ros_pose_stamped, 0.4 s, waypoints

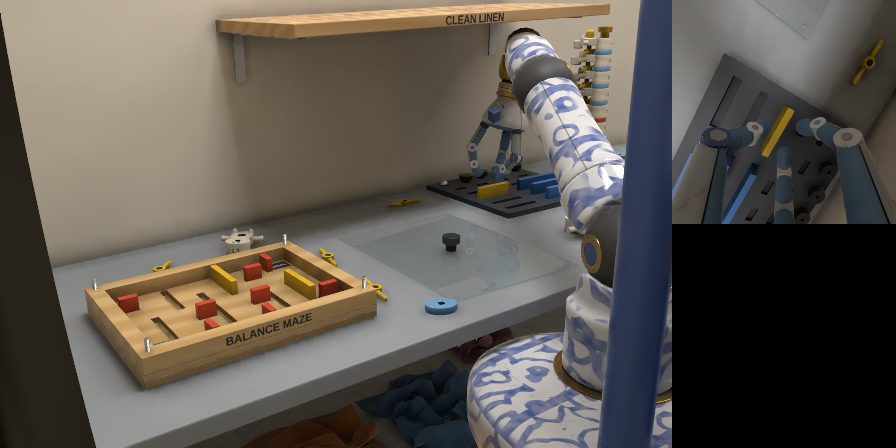R 587 -281 61, 5 25 -97, 100 -3 5, 33, tips 0 -25 146, 21 13 147, -21 12 146. Base. Camera -449 739 433, 81 -50 -32, -54 -84 -3
pose: {position: {x: 0.5874, y: -0.2815, z: 0.0612}, orientation: {x: -0.708, y: -0.694, z: -0.106, w: 0.072}}
gripper: {position: 0.0333}
thumb: {thumb_x: 0.0000, thumb_y: -0.0246, thumb_z: 0.1465}
index: {index_x: 0.0212, index_y: 0.0125, index_z: 0.1466}
middle: {middle_x: -0.0213, middle_y: 0.0125, middle_z: 0.1465}
base: {forward: 0.0000, left: 0.0000, turn_left: 0.000}

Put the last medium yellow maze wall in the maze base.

pose: {position: {x: 0.5905, y: -0.2861, z: 0.0598}, orientation: {x: -0.717, y: -0.690, z: -0.082, w: 0.059}}
gripper: {position: 0.0334}
thumb: {thumb_x: 0.0000, thumb_y: -0.0240, thumb_z: 0.1465}
index: {index_x: 0.0213, index_y: 0.0126, index_z: 0.1466}
middle: {middle_x: -0.0204, middle_y: 0.0127, middle_z: 0.1466}
base: {forward: 0.0001, left: 0.0000, turn_left: 0.000}
